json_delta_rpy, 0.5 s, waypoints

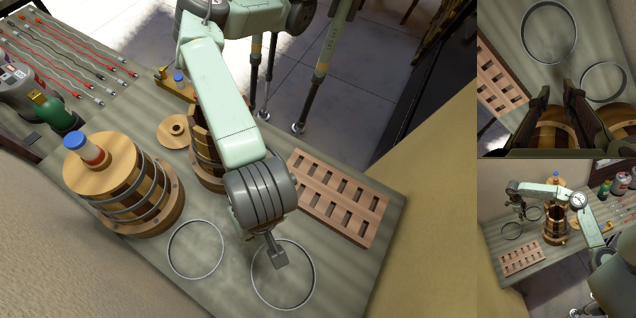R 815 137 151, -5 2 -100, 75 -66 -5, 24. Base. Camera 914 148 652, -41 -19 -89, -41 91 -1

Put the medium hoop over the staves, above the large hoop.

{"arm": {"position": {"x": 49.9, "y": 21.5, "z": -60.7}, "rotation": {"roll": -1.3, "pitch": -2.8, "yaw": -40.5}}, "base": {"forward": -0.6, "left": 0.0, "turn_left": 0.0}}
